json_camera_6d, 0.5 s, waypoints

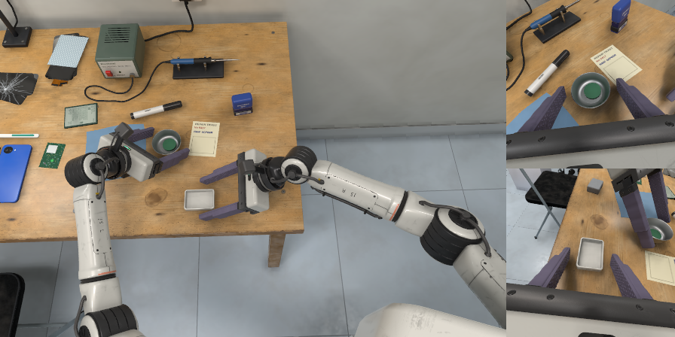R -109 69 951, -77 30 57, -3 -90 43, 80. L -214 -63 1010, 41 -26 87, 84 49 -25, 100. Camera 907, -1 -43 -90
{"right": {"position": [-0.109, 0.069, 0.951], "rotation": [-0.637, -0.309, -0.706, -0.034, -0.904, 0.426], "gripper": 0.080}, "left": {"position": [-0.214, -0.063, 1.010], "rotation": [0.363, -0.830, -0.422, 0.836, 0.491, -0.245], "gripper": 0.100}}

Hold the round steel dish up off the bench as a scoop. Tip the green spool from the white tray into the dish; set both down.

{"right": {"position": [-0.077, 0.051, 0.915], "rotation": [-0.637, -0.307, -0.707, -0.034, -0.905, 0.424], "gripper": 0.080}, "left": {"position": [-0.231, -0.059, 0.961], "rotation": [0.364, -0.831, -0.421, 0.836, 0.490, -0.245], "gripper": 0.100}}
